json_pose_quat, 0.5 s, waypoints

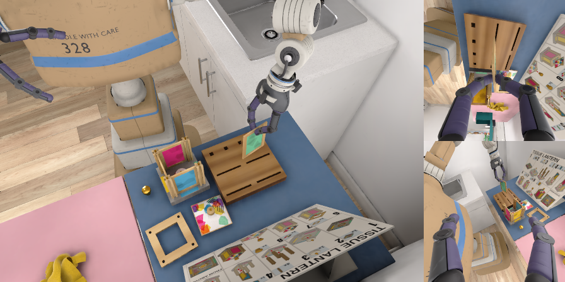R 273 -68 428, 7 82 -57, 94 -25 -23, 126, tips 0 -74 146, 0 74 147. L 390 356 204, 13 -31 -94, 93 37 0, 0, tips 0 8 145, 0 -8 146. Base. Camera 800 174 872, -51 8 -85, 22 98 -4
{"right": {"position": [0.273, -0.068, 0.428], "rotation": [0.361, -0.732, -0.496, -0.296], "gripper": 0.126, "thumb": [0.000, -0.074, 0.146], "index": [0.000, 0.074, 0.147]}, "left": {"position": [0.390, 0.356, 0.204], "rotation": [0.140, 0.552, 0.817, -0.093], "gripper": 0.000, "thumb": [0.000, 0.008, 0.145], "index": [0.000, -0.008, 0.146]}, "base": [0.000, 0.000, 0.000]}

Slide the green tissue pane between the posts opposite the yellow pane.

{"right": {"position": [0.273, -0.068, 0.429]}, "left": {"position": [0.386, 0.285, 0.238], "rotation": [0.162, 0.305, 0.937, -0.054], "thumb": [0.000, -0.004, 0.139], "index": [0.000, 0.010, 0.137]}}
